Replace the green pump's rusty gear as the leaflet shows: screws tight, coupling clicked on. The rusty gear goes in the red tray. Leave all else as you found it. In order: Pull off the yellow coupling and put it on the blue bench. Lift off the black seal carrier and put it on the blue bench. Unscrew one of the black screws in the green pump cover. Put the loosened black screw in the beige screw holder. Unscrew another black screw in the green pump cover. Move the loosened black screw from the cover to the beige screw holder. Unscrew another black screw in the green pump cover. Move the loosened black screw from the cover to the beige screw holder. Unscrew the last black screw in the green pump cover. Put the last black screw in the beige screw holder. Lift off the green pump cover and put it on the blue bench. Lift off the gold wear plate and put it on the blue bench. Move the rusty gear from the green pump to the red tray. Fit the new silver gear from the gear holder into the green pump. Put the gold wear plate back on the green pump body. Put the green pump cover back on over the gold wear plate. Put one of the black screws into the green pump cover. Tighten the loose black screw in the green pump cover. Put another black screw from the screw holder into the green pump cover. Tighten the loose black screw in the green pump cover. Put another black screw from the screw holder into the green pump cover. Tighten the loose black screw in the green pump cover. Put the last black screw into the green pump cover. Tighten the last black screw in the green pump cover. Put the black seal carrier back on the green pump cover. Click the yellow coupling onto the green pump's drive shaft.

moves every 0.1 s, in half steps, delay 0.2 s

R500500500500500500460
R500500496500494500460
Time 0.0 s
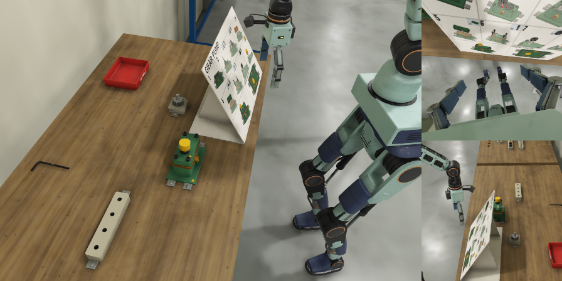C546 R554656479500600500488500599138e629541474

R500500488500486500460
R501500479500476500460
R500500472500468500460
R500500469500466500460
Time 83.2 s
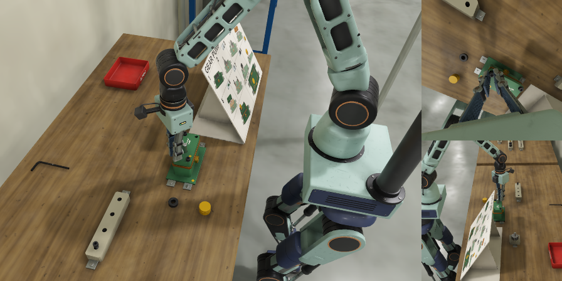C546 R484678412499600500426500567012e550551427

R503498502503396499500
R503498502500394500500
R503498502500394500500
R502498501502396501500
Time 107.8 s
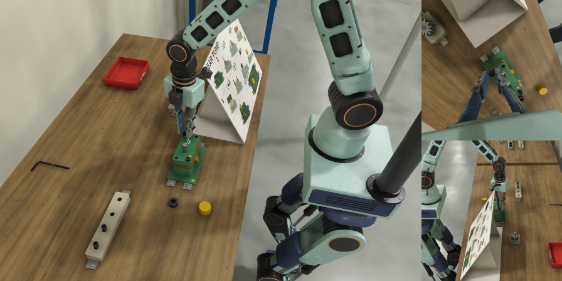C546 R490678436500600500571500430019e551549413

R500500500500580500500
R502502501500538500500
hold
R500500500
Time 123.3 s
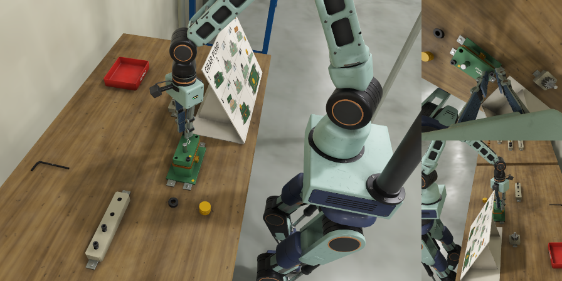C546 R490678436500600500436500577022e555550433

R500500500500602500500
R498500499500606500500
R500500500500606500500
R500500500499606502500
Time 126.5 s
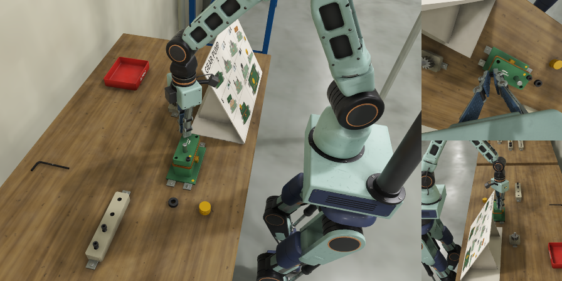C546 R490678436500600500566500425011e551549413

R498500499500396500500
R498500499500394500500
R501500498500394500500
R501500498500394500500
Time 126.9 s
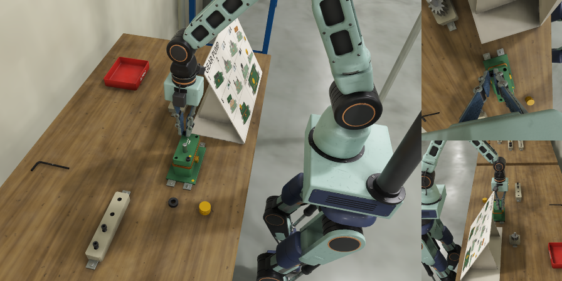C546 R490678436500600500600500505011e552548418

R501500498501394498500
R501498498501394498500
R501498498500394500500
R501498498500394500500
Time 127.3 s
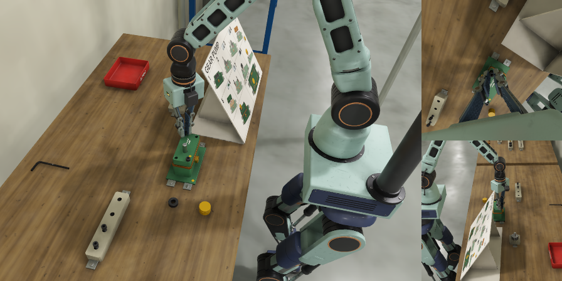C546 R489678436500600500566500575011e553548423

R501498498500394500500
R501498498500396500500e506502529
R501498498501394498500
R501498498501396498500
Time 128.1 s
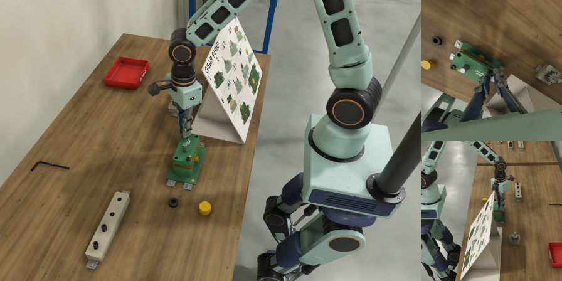C546 R489678436500600500437500578011e555549433

hold
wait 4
R500496500500500500510
R500496500500500500508
hold
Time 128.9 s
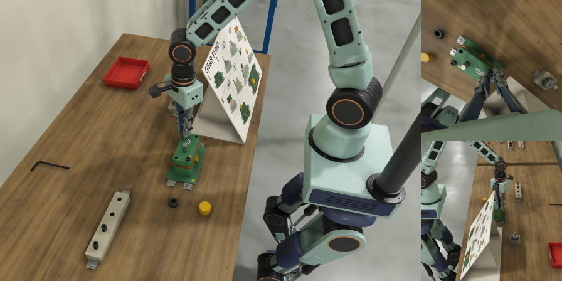C546 R489678436500600500436500577012e555549433

R502500501
R502502501500516500500
R502502501500558500500
R501500498500590500500
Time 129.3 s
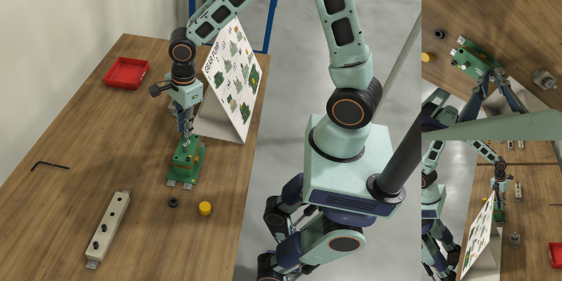C546 R490678436500600500437500578020e555549432

R498500499500602500500
R500500500500606500500
R500500500500606500500
R500500500499604502500
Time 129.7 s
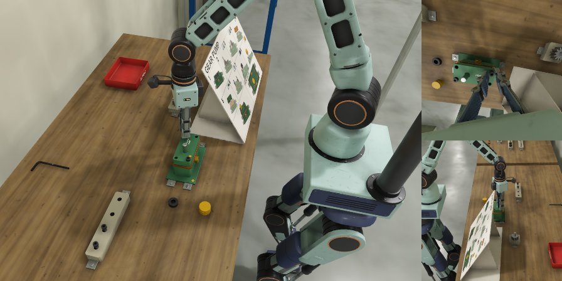C546 R490678436500600500500500600020e554549427

R500500500499604502500
R500500500498604499500
R500500500498604499500
R500502500500604500500
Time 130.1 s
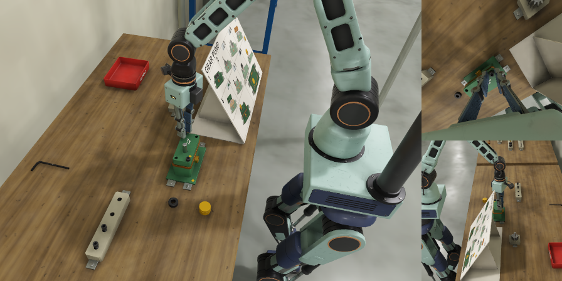C546 R490678436500600500571500570020e553548422

R502500501500606500500e499500483
R500500500500606500500
R500500500500606500500
R501500498500604500500
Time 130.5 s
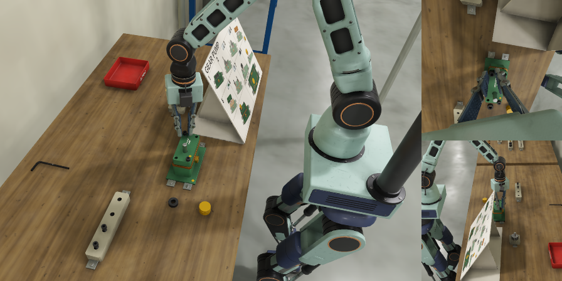C546 R490678436500600500599500487020e552548418

R502500501500606500500
R500500500500606500500
R500500500500604500500
R500500500500588500500
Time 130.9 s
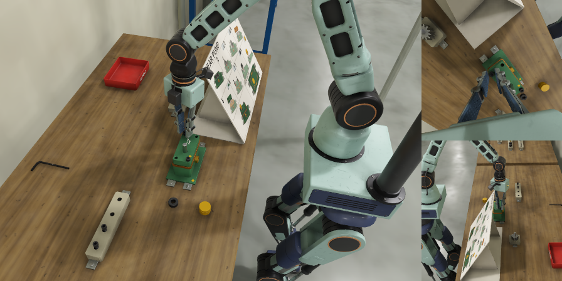C546 R490678436500600500567500426020e551549413

R500500500500546500500
hold
hold
hold
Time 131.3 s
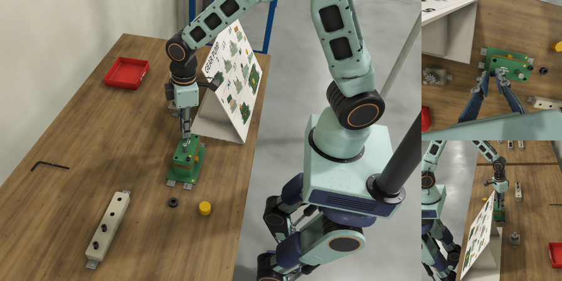C546 R490678436500600500522500403020e550549410

hold
R500502500
hold
R500502500
hold
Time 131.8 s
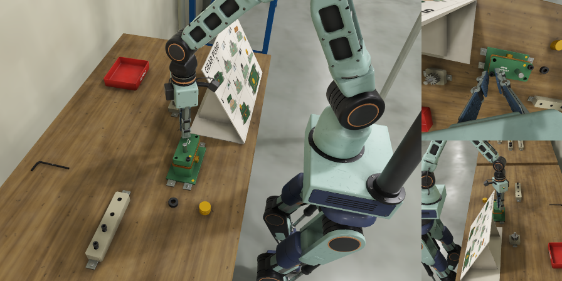C546 R490678436500600500523500403020e550549410

hold
R500500500500500500481
hold
hold
hold
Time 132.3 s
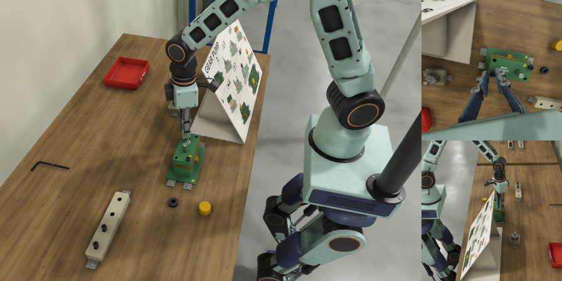C546 R490678436500600500523500403013e550549410

hold
hold
R500500500500498500500
R500500500500466500500
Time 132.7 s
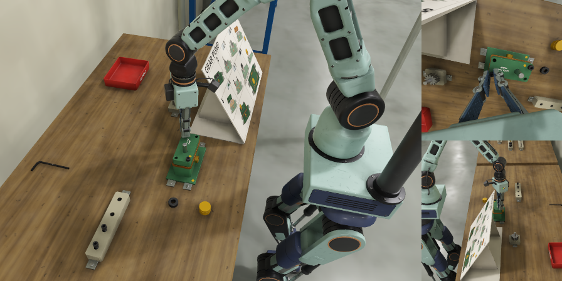C546 R490678436500600500523500403012e550549410

R500500500500424500500
R500500500500404500500
R500500500500400500500
R500500500500398500500
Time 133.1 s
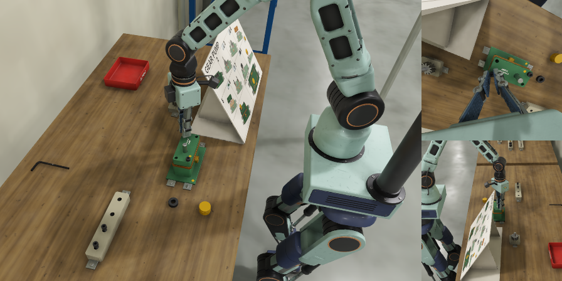C546 R490678436500600500557500418012e550549413

R500500500500398500500
R500500500500398500500
R501500498500400500500
R501500498502398501500e508498526
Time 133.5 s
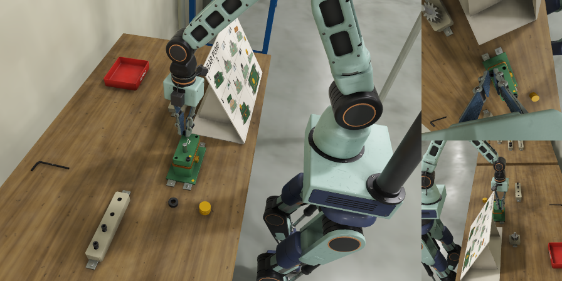C546 R490678436500600500600500491012e552549418

R501498498502398501500
R501498498500400500500
R501498498498398499500
R501498498501398498500
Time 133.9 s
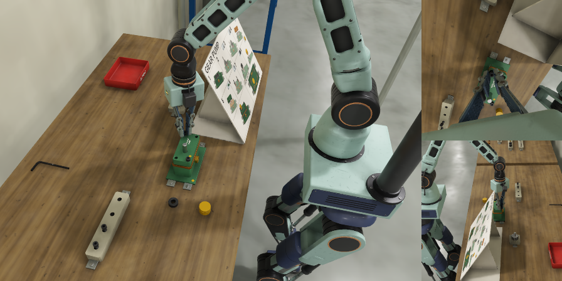C546 R490678436500600500577500564012e553548423

R501498498501398498500
R500498500500398500500
R500498500500400500500
R500498500500400500500
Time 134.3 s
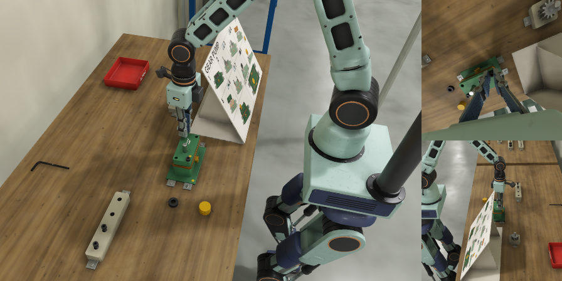C546 R490678436500600500520500598012e554549427

R500498500500402500500
R500498500500434500500
R500500500500476500500
hold
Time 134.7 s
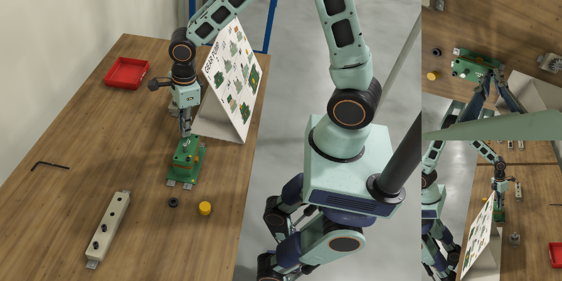C546 R490678436500600500447500585012e555549432

hold
R500468500500496500500
R498438496500492500500
R487430478500490500500
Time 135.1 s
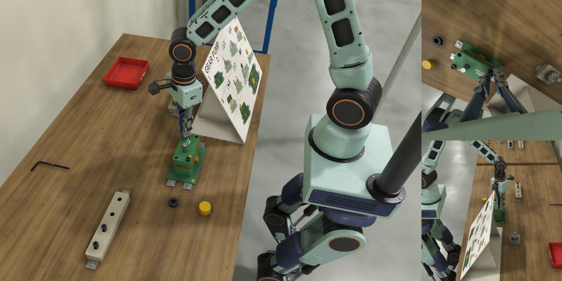C546 R490677436500600500445500583012e557548431

R469440458501488498500
R450462432501488498500
R439486414500486500500
R435500410500486500500
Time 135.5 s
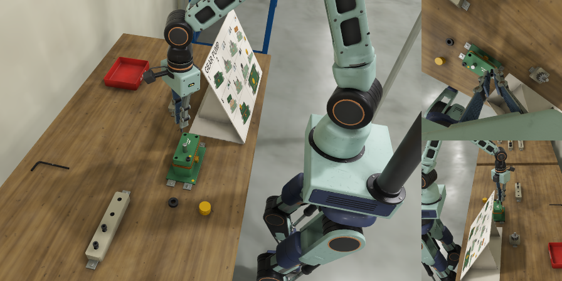C546 R483662427500600500437500578012e558547427

R433500406499486502500
R434500409499486502500
R435500410499486502500
R435502407499486502500
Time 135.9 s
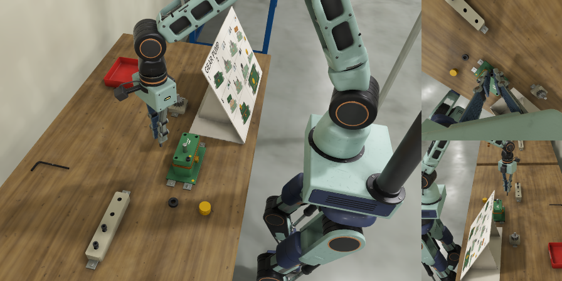C546 R469662407500600501429500570012e545553423

R435502410499486502500e439546473
R437510411499486502500
R439522414499488502500
R446550423499486502500
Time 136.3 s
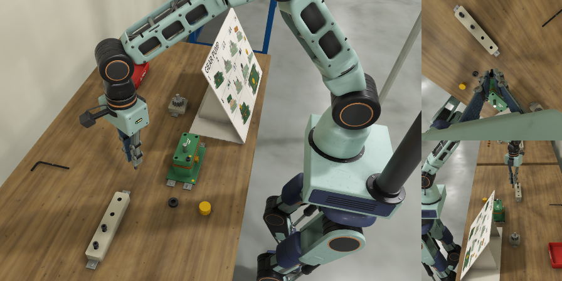C546 R454663387501600501422500562012e531564416

R458572442499486502500
R475578468498488503500
R489566487498492503500
R497540498499496502500
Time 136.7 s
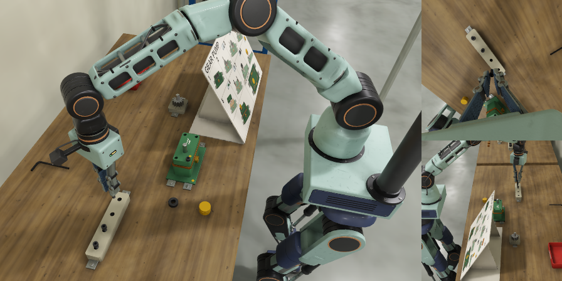C546 R445674374501600501417501555012e519577409

R499516502
hold
hold
hold
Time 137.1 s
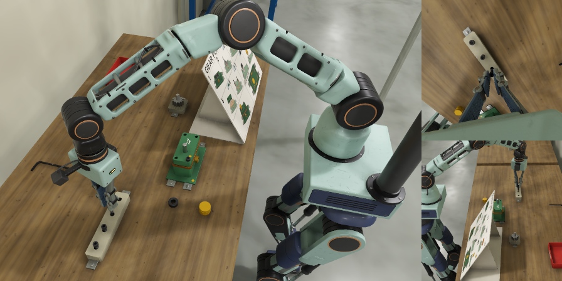C546 R444682373500600500415500553012e518579408

hold
R500502500
R502506501
R502510501
R502512501
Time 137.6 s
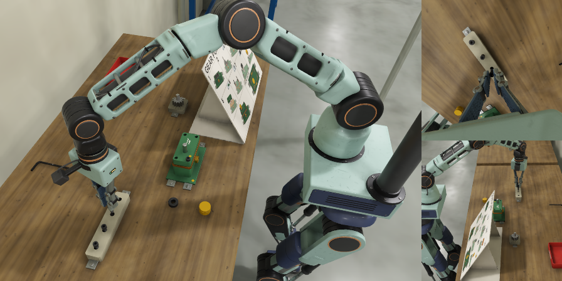C546 R445683374500600500415500553012e518579409

R500512500
R500512500
R500512500
R502514501
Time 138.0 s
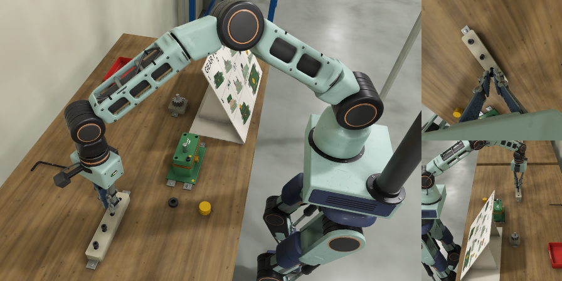C546 R444685374500600500415500553012e517580409

R500512500
R500510500
R500510500
R500512500
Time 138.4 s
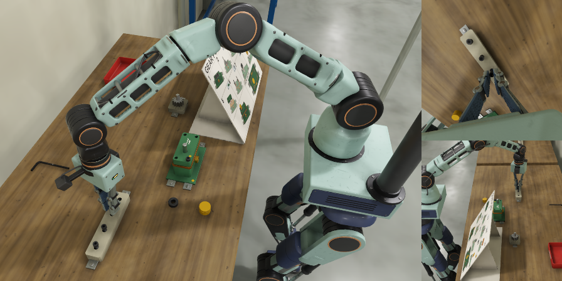C546 R445688374500600500415500553012e517581408

R500512500
R500508500
hold
R500502500
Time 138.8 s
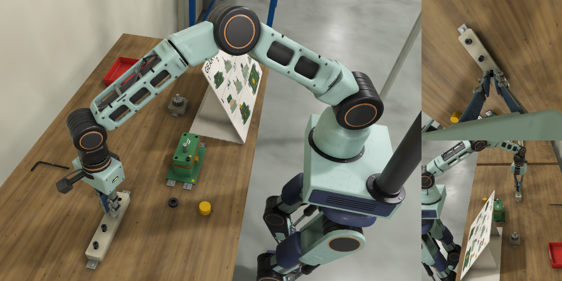C546 R445690374500600500415500553012e516582408

hold
hold
R500502500500500500510
hold
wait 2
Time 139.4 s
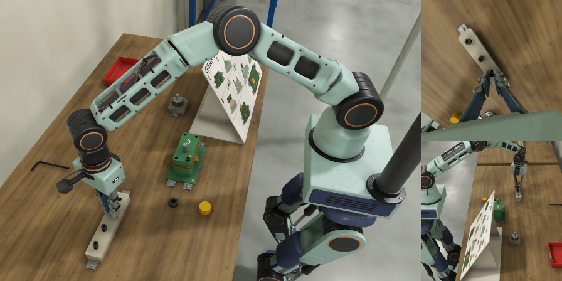C546 R445690374500600500415500553022e516583408

R500496500
R500488500500504500500
R502470501500510500500
R506438506500520500500
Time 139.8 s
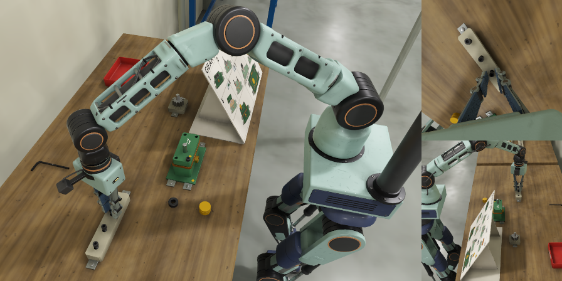C546 R445690374500600500415500553022e516582408

R518416513500528500500
R538416530500532500500
R558436544500532500500
R572466555501532498500
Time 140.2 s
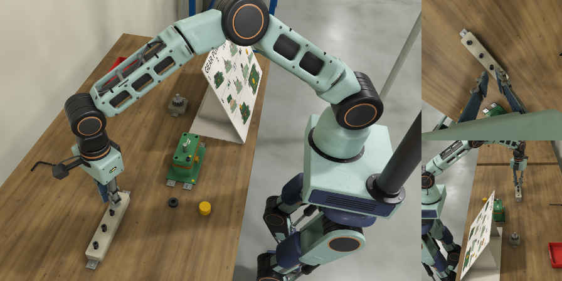C546 R449673377499600500428499569022e524571410

R579488562499532497500
R583498564499534497500
R585498565501534498500
R585500565501534498500
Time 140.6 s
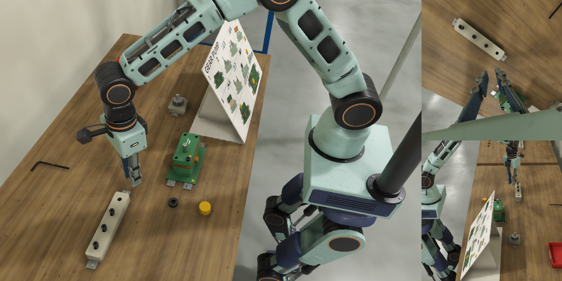C546 R464669388499600500444500583022e539556415

R583500564499532497500
R579502562499530497500
R574502556501528498500
R557504541501522498500
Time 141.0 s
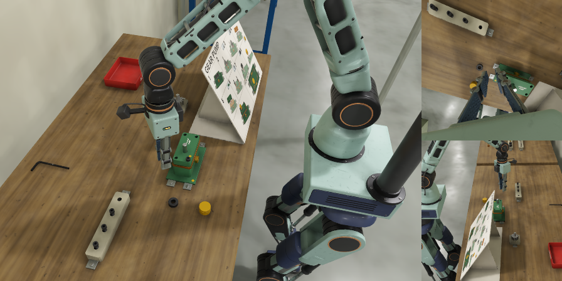C546 R484669404499600500470500595022e555547418

R538506530501516498500
R517504515
hold
hold
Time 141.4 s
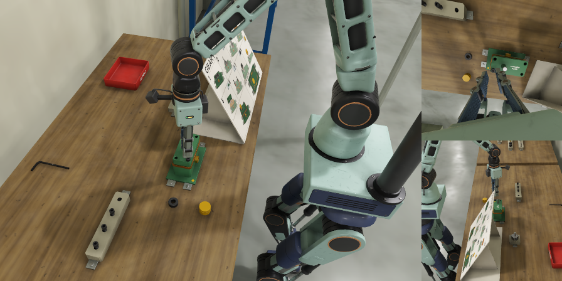C546 R493670410499600500482500598022e561544418

R500500500
R500500500500502500500
R500500500500532500500
R500500500500572500500
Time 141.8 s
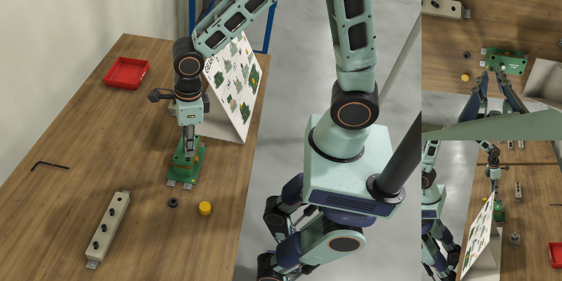C546 R493670410500600500483500598022e561544418

R500500500498594499500
R500500500498600499500
R500500500500602500500
R500500500500602500500
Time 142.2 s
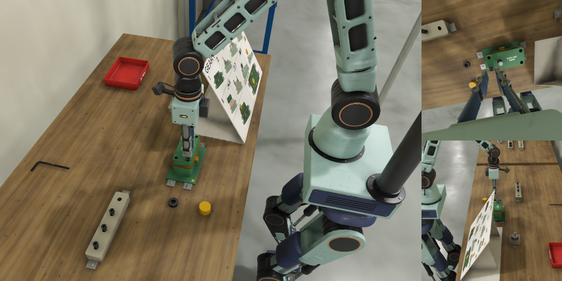C546 R493670410500600500536500593022e561544416

R500500500500600500500
R500500500500602500500e501500494
R500500500500600500500
R501500503500600500500
